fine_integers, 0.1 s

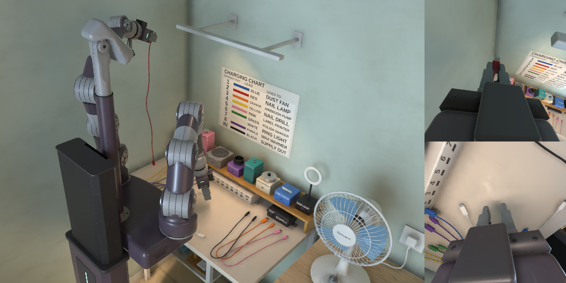R 379 -24 65, 18 -18 -97, -67 -75 1, 26. L 378 319 675, 87 28 -42, 26 -96 -11, 15. Base. Camera -642 -956 1154, 64 57 -51, 69 -73 4
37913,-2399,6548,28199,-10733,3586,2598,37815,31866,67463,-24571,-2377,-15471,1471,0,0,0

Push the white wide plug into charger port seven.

41818,1237,6229,29154,-8632,3808,2598,37847,31879,67454,-24578,-2374,-15476,0,20,-1,-1
